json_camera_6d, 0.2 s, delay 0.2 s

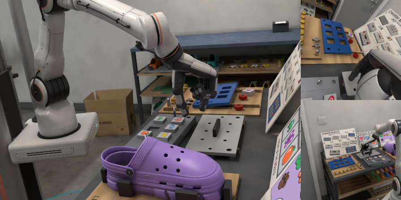R 135 25 1008, 9 94 32, 86 -23 45, 24, tips 21 35 176, 22 99 178, 9 61 105, -14 57 94, -30 56 85. Base. Camera 1224, -11 -94 -31
{"arm": {"position": [0.135, 0.025, 1.008], "rotation": [-0.501, -0.237, 0.833, 0.861, -0.235, 0.451], "gripper": 0.024, "thumb": [0.021, 0.035, 0.176], "index": [0.022, 0.099, 0.178], "middle": [0.009, 0.061, 0.105], "ring": [-0.014, 0.057, 0.094], "little": [-0.030, 0.056, 0.085]}, "base": [0.000, 0.000, 0.000]}

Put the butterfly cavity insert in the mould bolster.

{"arm": {"position": [0.201, -0.004, 1.069], "rotation": [-0.137, -0.305, 0.942, 0.985, -0.146, 0.096], "gripper": 0.024, "thumb": [0.021, 0.035, 0.176], "index": [0.021, 0.099, 0.178], "middle": [0.009, 0.062, 0.105], "ring": [-0.014, 0.057, 0.093], "little": [-0.029, 0.055, 0.085]}, "base": [0.000, 0.000, 0.000]}
